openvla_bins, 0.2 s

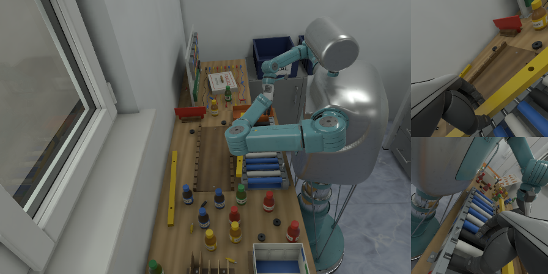R 332 -142 1460, 9 75 66, -31 65 -70, 40, tips 15 19 124, 21 74 125, 4 74 125. L 176 0 1359, 15 77 62, 98 -6 -16, 18, tips 13 -29 124, 22 -62 125, 4 -63 126. Base. Camera 1013, -9 -75 -65

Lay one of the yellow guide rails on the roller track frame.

128 128 128 128 128 128 106 128 128 128 128 128 128 128 128 128 128 130 129 128 124 127 9 128 128 128 128 128 128 128 128 128 128 128 128
